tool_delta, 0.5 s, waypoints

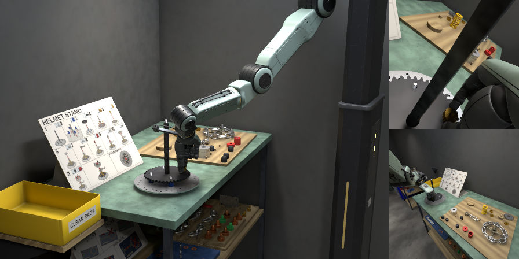R -44 697 1965, -7 100 6, 25 -4 97, 12, tips 19 34 148, 21 77 150, 9 54 76, -13 52 68. Camera 763, 0 27 96, 100 0 0

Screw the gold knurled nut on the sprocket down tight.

R500501500505503442501t500499500i500501499m500500501r500500500
